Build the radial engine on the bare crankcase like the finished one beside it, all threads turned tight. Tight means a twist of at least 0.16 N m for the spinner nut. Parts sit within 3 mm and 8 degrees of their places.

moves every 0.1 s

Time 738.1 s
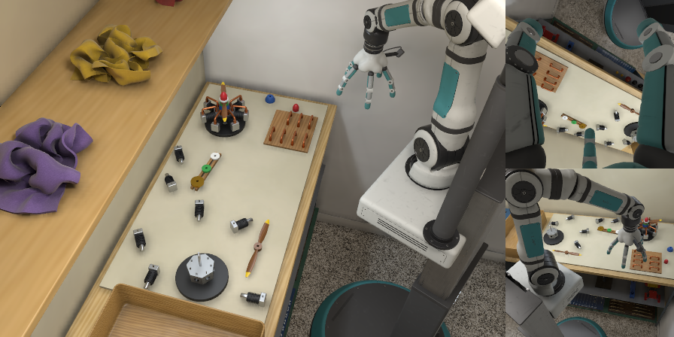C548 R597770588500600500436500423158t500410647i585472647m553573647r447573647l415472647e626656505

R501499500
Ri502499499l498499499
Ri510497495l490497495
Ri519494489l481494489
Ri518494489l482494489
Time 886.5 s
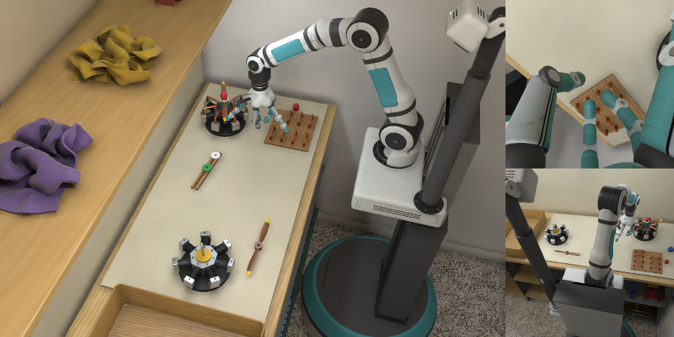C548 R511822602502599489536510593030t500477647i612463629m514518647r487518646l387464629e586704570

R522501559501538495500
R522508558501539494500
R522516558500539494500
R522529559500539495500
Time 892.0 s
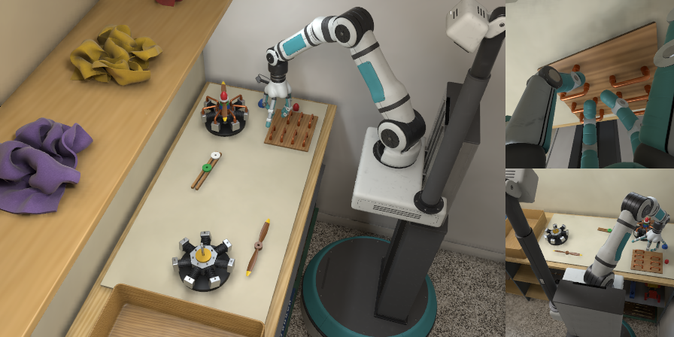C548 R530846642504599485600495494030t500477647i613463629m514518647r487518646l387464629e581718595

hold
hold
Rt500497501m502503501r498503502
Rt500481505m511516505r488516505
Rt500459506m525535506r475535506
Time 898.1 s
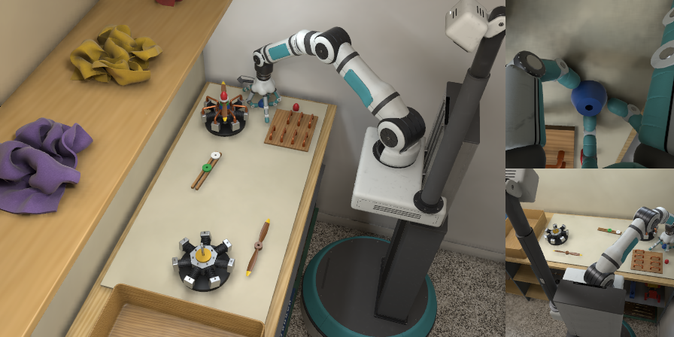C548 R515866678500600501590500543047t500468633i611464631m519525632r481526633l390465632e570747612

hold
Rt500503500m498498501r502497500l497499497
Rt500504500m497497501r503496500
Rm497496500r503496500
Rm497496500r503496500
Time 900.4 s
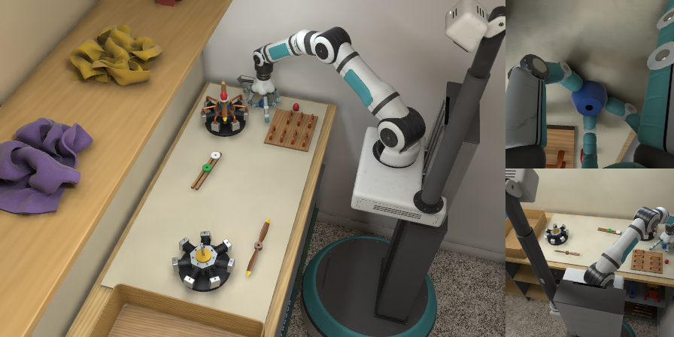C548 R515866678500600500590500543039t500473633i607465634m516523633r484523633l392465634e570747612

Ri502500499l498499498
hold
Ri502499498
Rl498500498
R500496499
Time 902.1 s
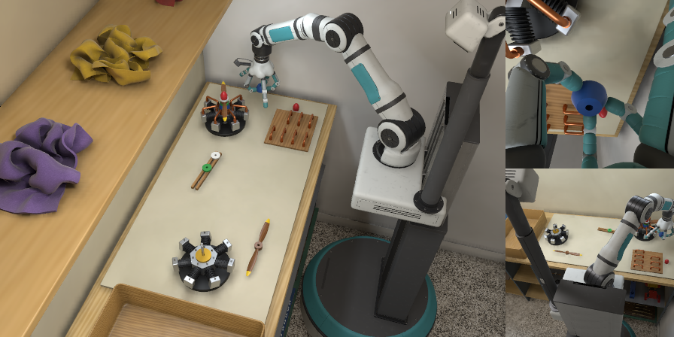C548 R512835665499600501590500544039t500473633i609464632m516522633r484523633l390464631e575725599

R491468461
R491469461499499500500
R491471461499498500500
R491476461
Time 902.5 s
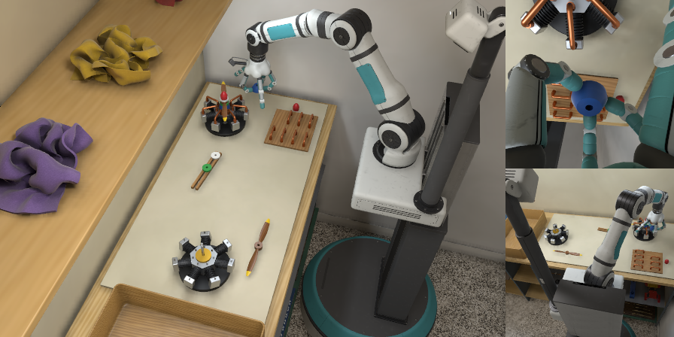C548 R508822648499600501589500546039t500473633i609464632m516522633r484523633l390464631e578715588

R491481461499499499500
R491488462499498499500
R491493462
R491496462
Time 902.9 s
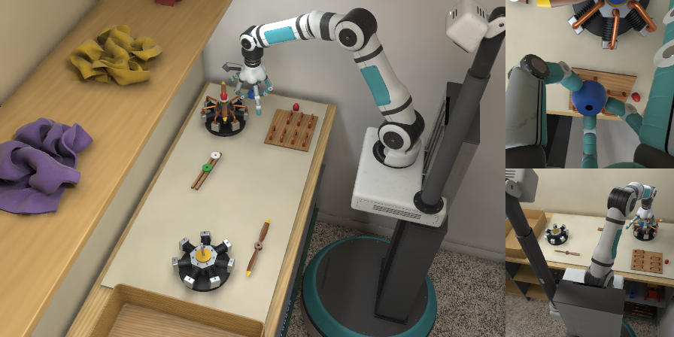C548 R503816631500600501588499548039t500473633i609464632m516522633r484523633l390464631e580710579

R492498462500499501500
R492499462499498501500
R492499461499498500500
R491499462
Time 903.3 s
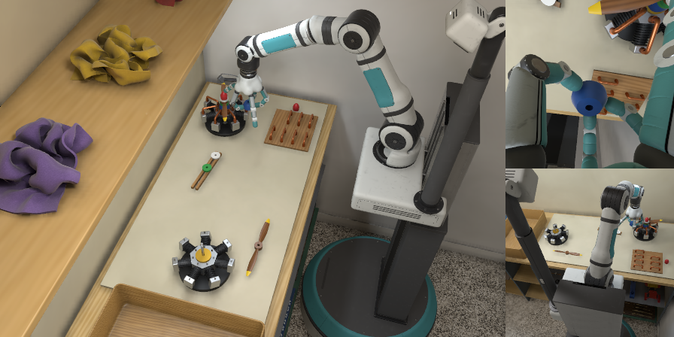C548 R499816614500600500586500550039t500473633i609464632m516522633r484523633l390464631e581708572

R491499462500499500500
R491499462500498500500
R492499462499498500500
R492499462
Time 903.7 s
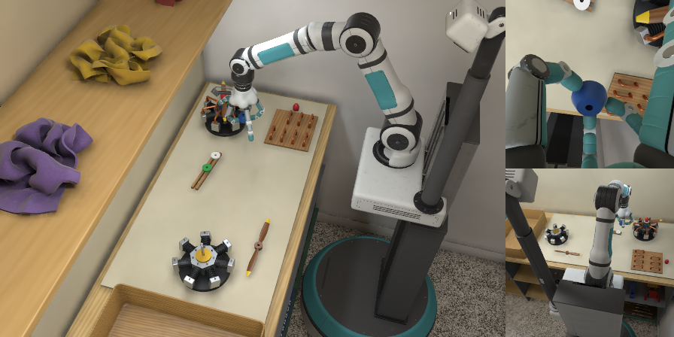C548 R495816597500600501585500552039t500473633i609464632m516522633r484523633l390464631e580706566

R492499463500499500500
R491499463500498500500
R491499462
R491499462499498501500
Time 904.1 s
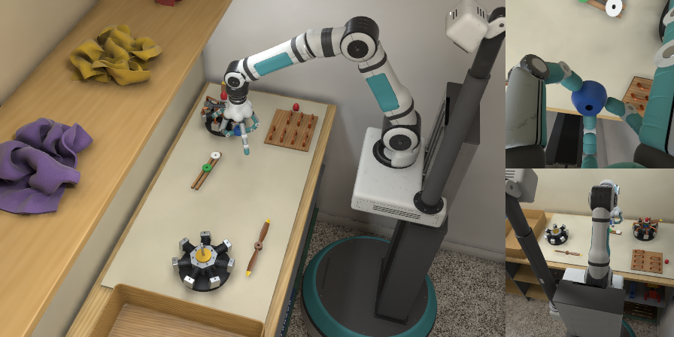C548 R491816581500600501584499554039t500473633i609464632m516522633r484523633l390464631e579706560

R492499463
R492498463499499500500
R492498463500498500500
R491499463
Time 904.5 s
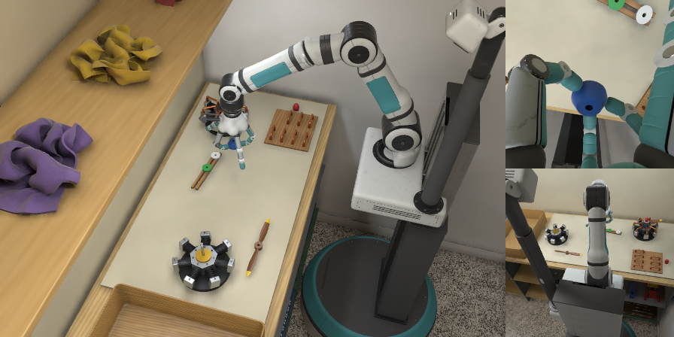C548 R487816564500600501583500556039t500473633i609464632m516522633r484523633l390464631e577706555

R491499463499499500500
R492499463499498500500
R492499463
R491498462500499501500
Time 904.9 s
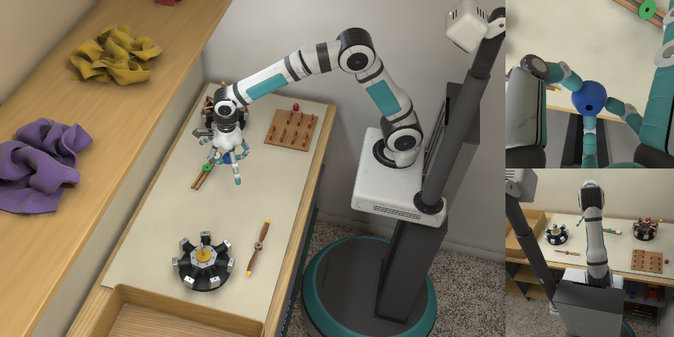C548 R483816549500600500582500558039t500473633i609464632m516522633r484523633l390464631e575708549

R492499462500499501500
R492499463499498500500
R492499464499498500500
R491499463
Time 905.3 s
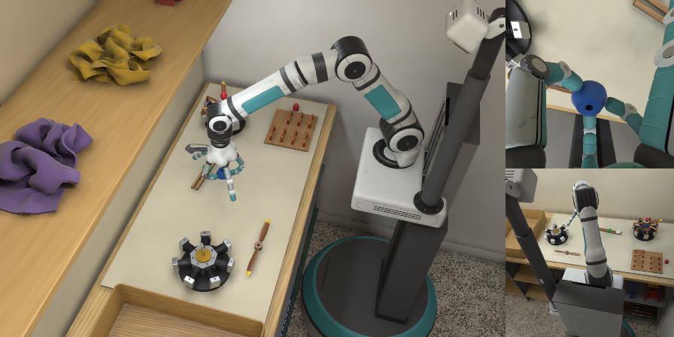C548 R479816533500600500580500560039t500473633i609464632m516522633r484523633l390464631e571711543

R491498462500499501500
R492498463500498500500
R492499463499498500500
R491499463499498501500
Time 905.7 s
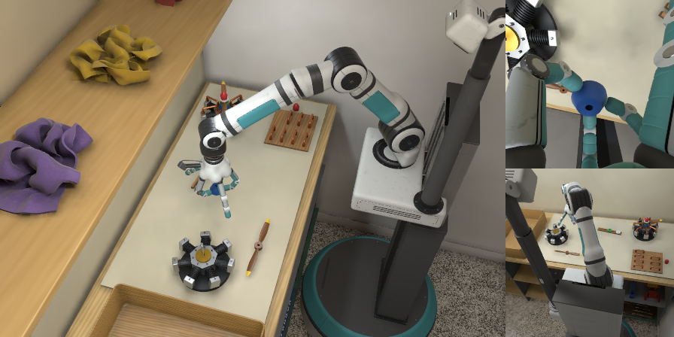C548 R475816514500600500579500562039t500473633i609464632m516522633r484523633l390464631e567715537

R492499463
R492498462500499500500
R491499462500498500500
R491502463
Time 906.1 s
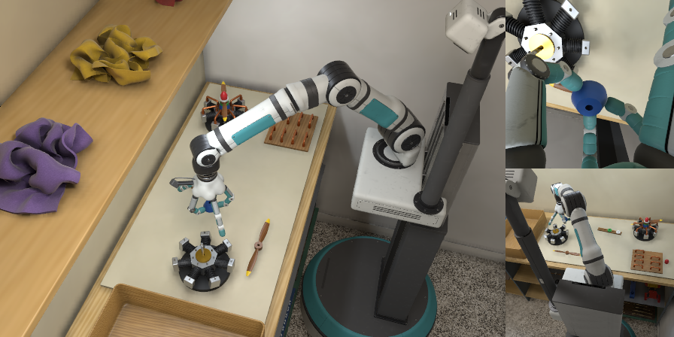C548 R470816497500600501577500563039t500473633i609464632m516522633r484523633l390464631e562721529

R492505464499498500500
R493511465
R493515467499499501500
R494518473500499501500
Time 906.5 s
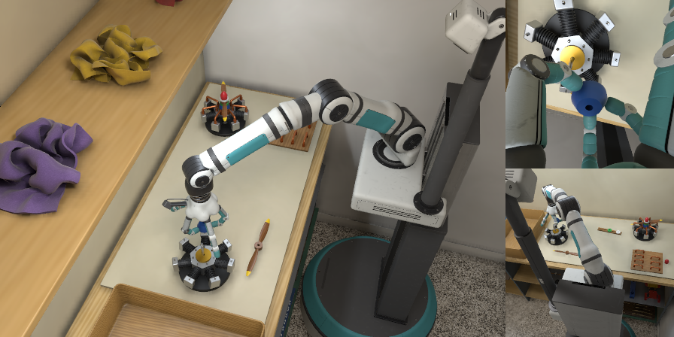C548 R467821481500600500576500565039t500473633i609464632m516522633r484523633l390464631e557731521

R496517479
R498512486
R499506492
R500502498
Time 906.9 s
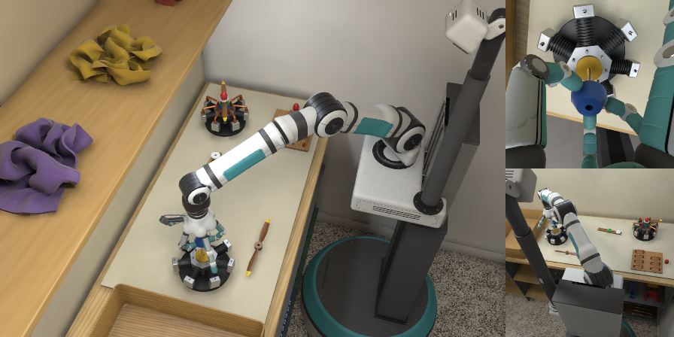C548 R465827474500600501576500566039t500473633i609464632m516522633r484523633l390464631e554737517

R501500500499499500500
hold
hold
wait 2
R502498502
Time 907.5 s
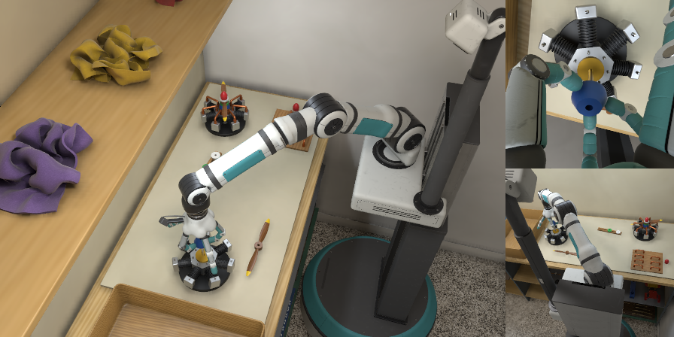C548 R465827474500600500575500566039t500473633i609464632m516522633r484523633l390464631e554737517

R502498503
hold
hold
hold
R502500501
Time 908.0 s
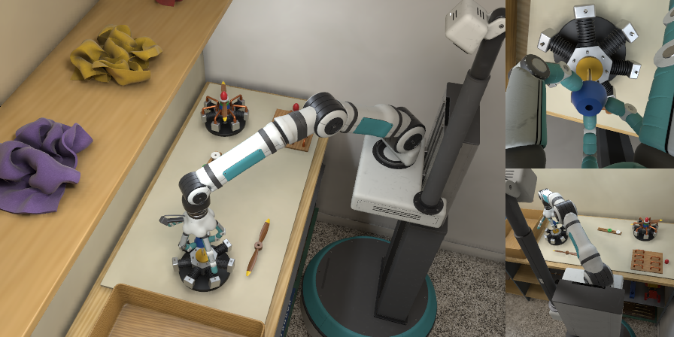C548 R465827474500600500575500566039t500473633i609464632m516522633r484523633l390464631e554737518

R502503501
R501504501499501501500
R501504500
R502504501500500500500
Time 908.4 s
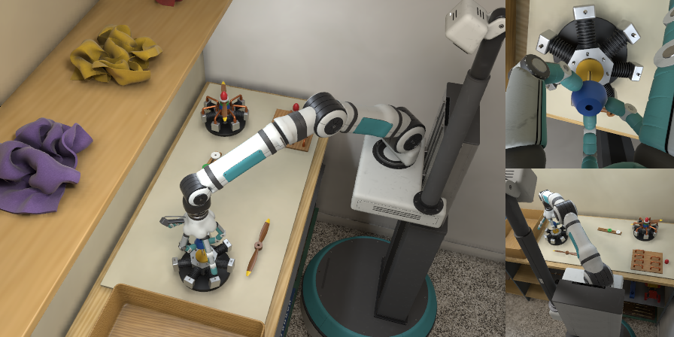C548 R465829474499600499576501565039t500473633i609464632m516522633r484523633l390464631e554737518

R502504501
R501502501
hold
hold
hold
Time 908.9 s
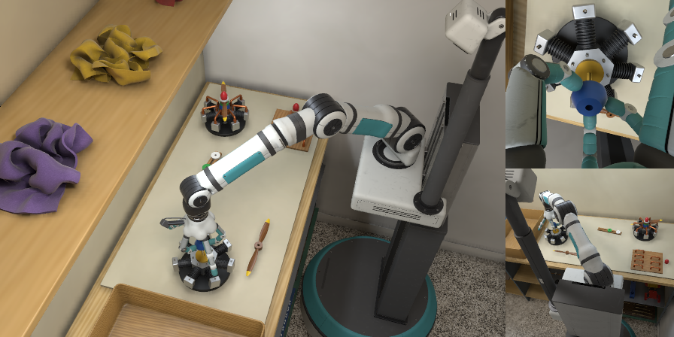C548 R465831474499600499575501566039t500473633i609464632m516522633r484523633l390464631e553738517

R502505500
R502512500
R502516501
R501515501
